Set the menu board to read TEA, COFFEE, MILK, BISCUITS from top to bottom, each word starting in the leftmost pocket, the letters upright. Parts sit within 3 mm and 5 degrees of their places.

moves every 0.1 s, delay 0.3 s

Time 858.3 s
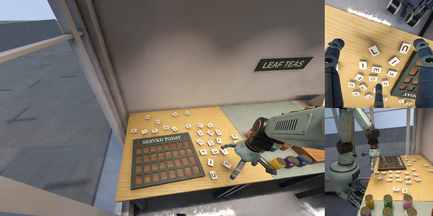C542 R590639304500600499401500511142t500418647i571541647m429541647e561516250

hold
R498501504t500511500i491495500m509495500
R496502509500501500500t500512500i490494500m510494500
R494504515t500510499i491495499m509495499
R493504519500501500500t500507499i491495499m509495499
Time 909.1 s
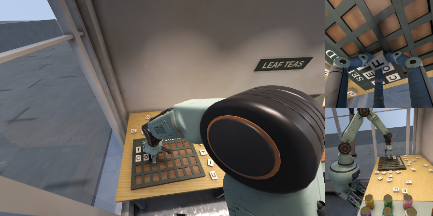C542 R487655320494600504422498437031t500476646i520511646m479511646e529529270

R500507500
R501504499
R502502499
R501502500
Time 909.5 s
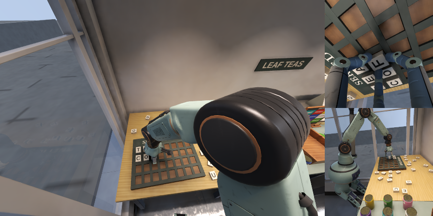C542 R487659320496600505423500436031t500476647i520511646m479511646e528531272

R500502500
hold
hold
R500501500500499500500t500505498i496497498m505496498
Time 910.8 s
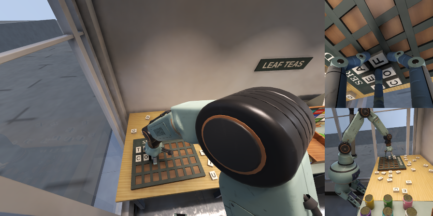C542 R489657320496600505423500436040t500471647i524514646m475514646e530529271

R563495507497513498500i501500501
R563498507498514498500
R563499507499514499500
R565500507500514499500
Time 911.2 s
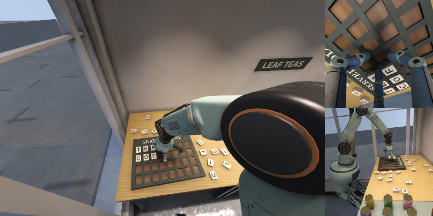C542 R509652322499600501415499448042t500471647i525514646m474514646e540526269

R565501508500513499500
R563503507500513499500
R555508506500512499500
R546511505500510499500
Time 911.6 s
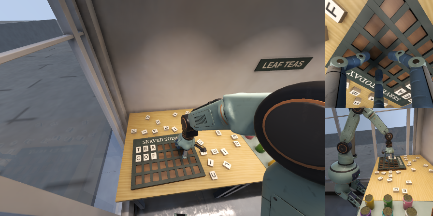C542 R534652325499600500406499465043t500471647i526514647m474514646e548524268

R533513504500507499500
R518512503500504499500
R508507501
R502502500
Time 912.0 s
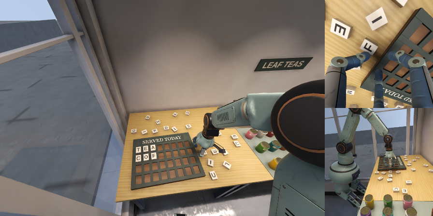C542 R558655328499600500402499482043t500471647i526514647m474515646e556526270

hold
hold
R500508500
R500516500
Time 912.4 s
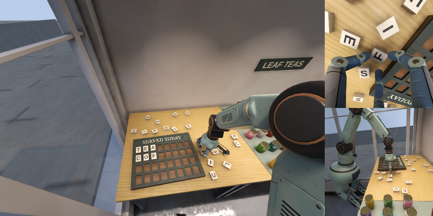C542 R563658328500600500401500486043t500471647i526514647m474515646e558528273

R500515500
R500511499
R500505500
hold
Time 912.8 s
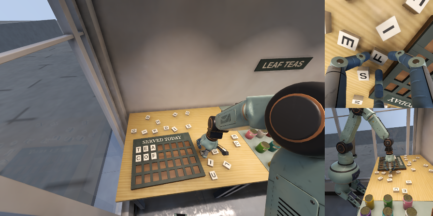C542 R563662328500600500401500486043t500471647i526514647m474515646e558530276

hold
hold
Rt500505500i495497500m504498500
hold
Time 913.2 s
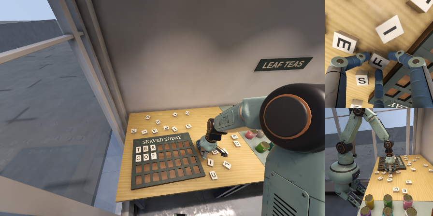C542 R563664328500600500401500486043t500471647i526514647m474515646e558531277

Rt500505500i495497500m504498500
Rt500505500i495497500m504498500
Rt500502500i497499499m502499500
Rt500504498i493496497m506497498
Rt500507496i489494494m510494495
Rt500509496i488493494m512494494
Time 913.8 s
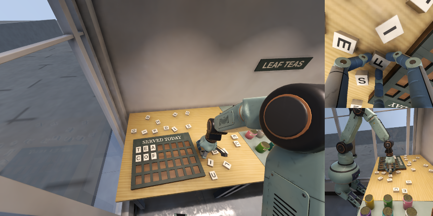C542 R563664328500600500401500486033t500476647i521512648m478513647e558531277

R500494500t500508497i489494495m511494495
R500483500
R494475499501496500500m510495496
R484474498500489500500i489495495
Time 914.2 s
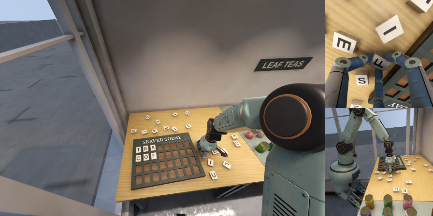C542 R563664328500600500401500486030t500477646i520511646m479512646e558531276

R470479497500480500500
R455484497500469500500
R447490496500463500500
R444495496500461500500
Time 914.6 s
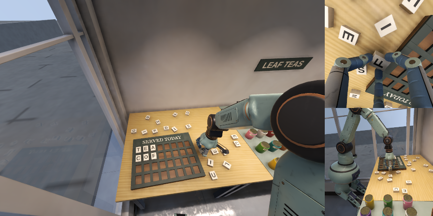C542 R560655328500600500402500478030t500477646i520511646m479512646e556526271

R445499496500462500500
R446500496500462501500
R445501495501461503500
R446502495502461504500
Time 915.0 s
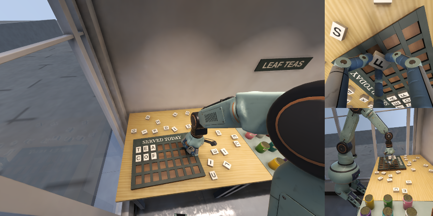C542 R536650326501600501432501427030t500478646i520511646m479512646e547524267

R449504496502464503500
R455507497502469502500
R466509497502476502500
R479508498501485502500
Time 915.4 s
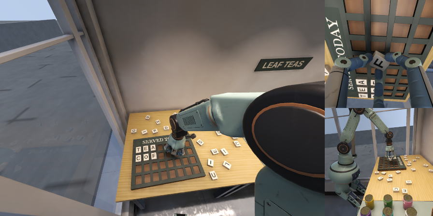C542 R512651324497600502484501401030t500478646i520511646m479512646e539526268

R489505499501492502500
hold
hold
hold
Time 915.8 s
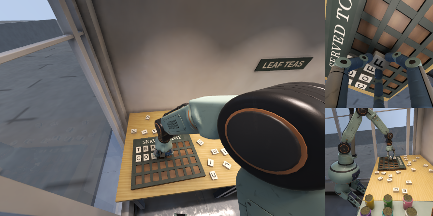C542 R499654323494600502515503401030t500478646i520511646m479512646e535528270

hold
R501507501500499500500
R501513501500498501500
R501512501m511496495
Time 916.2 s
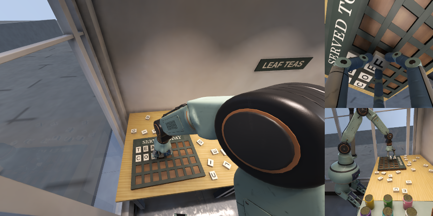C542 R498654323494600503517504401030t500478646i520511646m479512646e535528270

R501507500
R501504499
R501503499
R501502499
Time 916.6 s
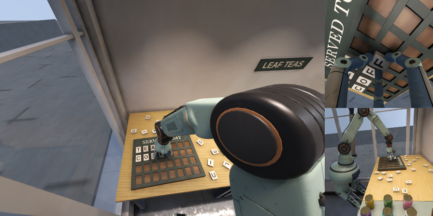C542 R499659323493600502519504402030t500478646i520511646m479512646e534530273

hold
R500501500
hold
hold
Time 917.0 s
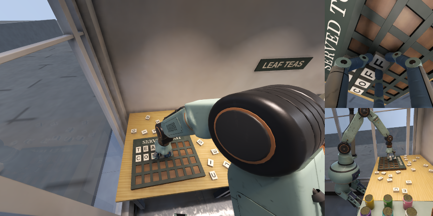C542 R499660323493600503518504402030t500478646i520511646m479512646e534530273

R500501500500499499500t500505498i491497497m508496497
Rt500502499i497499499m503499499
R500500500500499500500t500499500i501500500m499501500
R501498500t500497500i503502500m498502500
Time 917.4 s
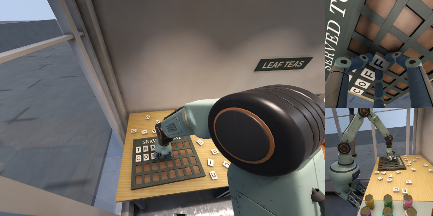C542 R499660323493600503519504402030t500478646i520511646m479512646e534531274

R501493500t500496500i504502500m497502500
R502488500500501500500
R511487500499506500500t500497500m499501500
R523488502499513499500t500498500i502501500
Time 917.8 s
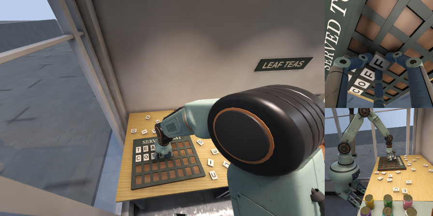C542 R499659323493600502520504402035t500475646i522512646m476513646e534530273

R540490504498521497500t500498500
R553493505497528496500
R558495505498532497500
R559497505498532497500
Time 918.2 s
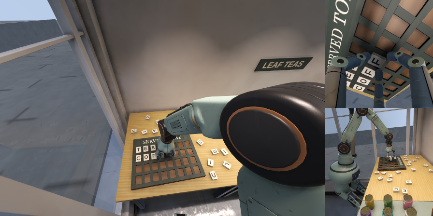C542 R506654323495600502506503400041t500472646i525514646m475514646e539526269

R559499505499531498500
R558500506500531499500
R560500505500532499500
R559501505500532499500
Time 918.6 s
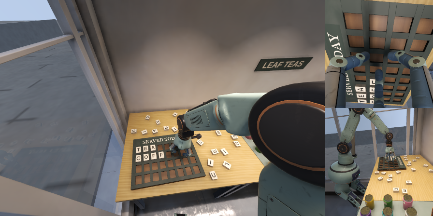C542 R532652325499600500460500408042t500471646i525514646m475515646e548525268

R559502505500532499500
R559503505500531499500
R553507505500528499500
R542511504500523499500
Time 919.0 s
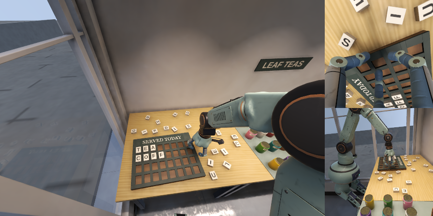C542 R557652328499600500422500438042t500471646i525514646m475515646e557525269

R529512503500516500500
R517511502500509500500
R507506501500504499500
R502502500
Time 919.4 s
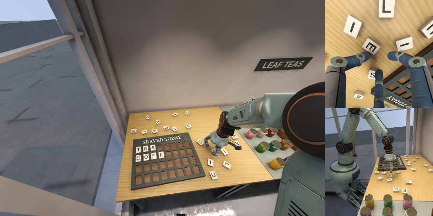C542 R578656330500600500404500473042t500471646i525514646m475515646e564529273

hold
hold
R499509500
R499516500
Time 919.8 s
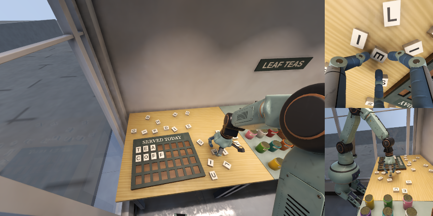C542 R582658330500600500402500478042t500471646i525514646m475515646e565530274

R500515500
R500511499
hold
hold
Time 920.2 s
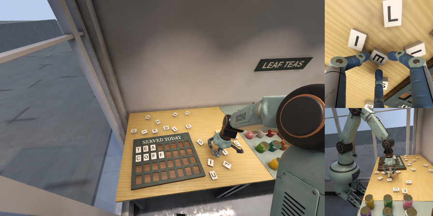C542 R581661330500600500402500478042t500471646i525514646m475515646e565532276

R500500500
hold
Rt500504500i496498500m503498500
hold
Rt500504500i496498500
Rt500504500i496498500m503498500
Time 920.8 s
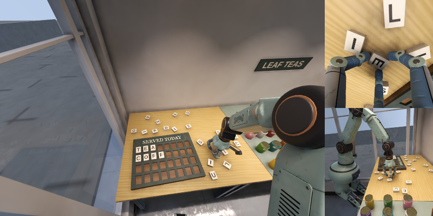C542 R581664330500600500402500478042t500471646i525514646m475515646e566533278

Rt500504500i496498500
Rt500501500i498499500m501500500
Rt500503498i494497497m505497498
Rt500507497i490494495m510495496
R500499500i490494495m511494495
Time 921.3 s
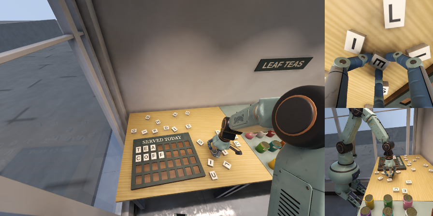C542 R581664330500600500402500478033t500476647i521512647m477513646e566533278

R500489500
R498478500500502500500m510495496
R489474499500508500500i490496496
R475476498500516500500
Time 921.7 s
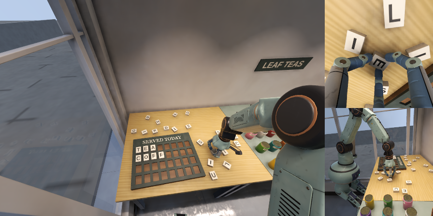C542 R581662330500600500402500478031t500477646i520511646m479512646e565532276

R458481496500526501500
R445487496500535501500
R440493495500539501500
R438497495500540501500
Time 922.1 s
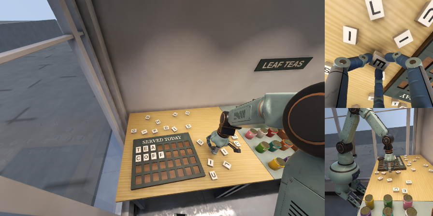C542 R574653329501600500400501496031t500477646i520511646m479512646e562527271

R439500495500539502500
R439501495501540504500
R439502494501540505500
R441503495501539505500
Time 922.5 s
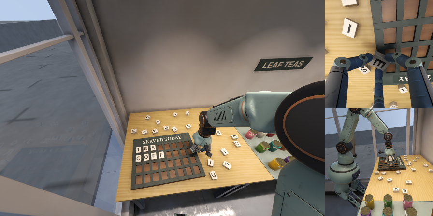C542 R544650327501600501418500557031t500477646i520511646m479512646e551524267

R448506496500534505500
R455509496500529505500
R469509497500520504500
R482507499500512503500
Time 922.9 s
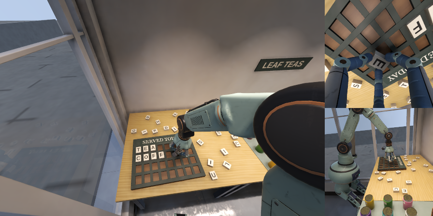C542 R519651324496600503463496593031t500477646i520511646m479512646e543524267

R492504500
R498501500
R500500500500500500500
hold
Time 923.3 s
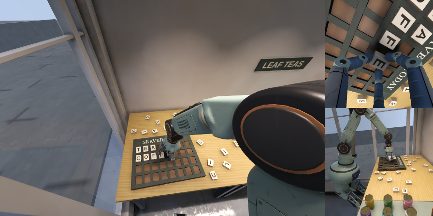C542 R510654323494600504483495598031t500477646i520511646m479512646e540526269

hold
R500507501499499500500
R500513501499499499500
R500512501
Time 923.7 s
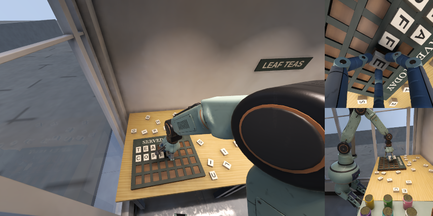C542 R510654323494600504483495598031t500477646i520511646m479512646e540526269

R500507500
R501504499
R502503499
R501503499
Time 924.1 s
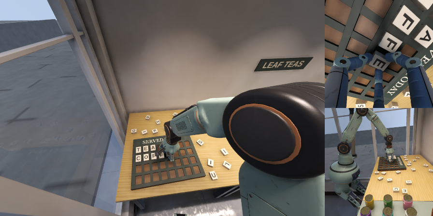C542 R510659324495600503482496598031t500477646i520511646m479512646e538529272

Rm509497497
R501502500
hold
hold
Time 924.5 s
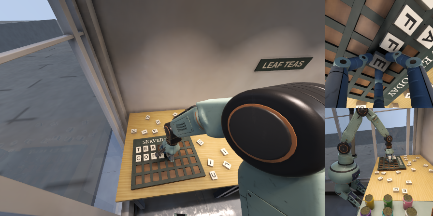C542 R510660323494600504482495598030t500477646i521511646m480511645e538529273

R501502500499499500500t500503499i494498498m504499499
Rt500499500i499500500m500499500
R501501500t500498500i502501500m498501500
R501499500t500496500i503502500m497502500
R500494500
